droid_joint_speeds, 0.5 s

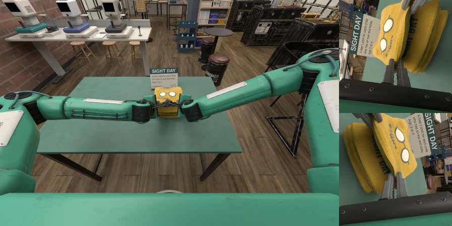R joints 101 27 -122 120 -159 65 33, 618 -50 118, 81 20 -55, 57 -11 81, 6. L joints 81 37 -100 122 18 -70 13, 610 68 116, 81 -21 -55, -58 -11 -81, 7. Torso joints 591. Base. Head 0 49. Camera 134 0 579, 66 0 -75, 0 -100 0

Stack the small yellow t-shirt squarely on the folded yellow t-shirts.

[-0.07, -0.01, -0.01, 0.00, -0.08, 0.04, 0.03, 0.95, -0.06, 0.00, -0.02, 0.01, -0.08, -0.01, 0.03, 0.96, 0.000, 0.000, 0.000, 0.000, 0.00, 0.00]
